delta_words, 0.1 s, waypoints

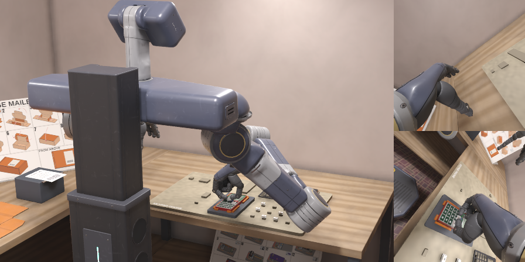R 91 723 1734, 15 99 3, -86 12 50, 2, tips 18 34 106, 19 58 108, 7 44 70, -10 41 63, -21 39 56. L -175 598 1946, 11 97 23, -43 26 -86, 96, tips 15 12 123, 21 -106 124, 4 -106 125, -13 -107 122, -28 -104 102. Base. Camera 760, 0 28 96, 100 2 0

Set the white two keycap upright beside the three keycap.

R left 1 down 7 tipaway 0 close 2t501503499i500498499m500500500r500500500l500500500 L near 1 B501499500
